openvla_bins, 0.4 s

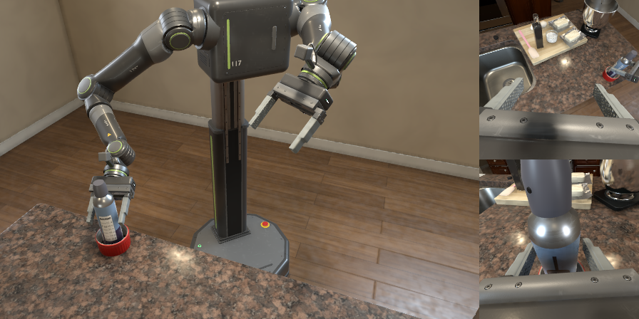R -353 159 1009, -3 85 -52, -100 -2 2, 73. L 70 -52 771, -60 80 -3, -63 -44 64, 110. Camera 1726, 0 -82 -57

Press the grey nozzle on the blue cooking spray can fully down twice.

128 117 134 128 128 128 250 128 128 128 128 128 128 254
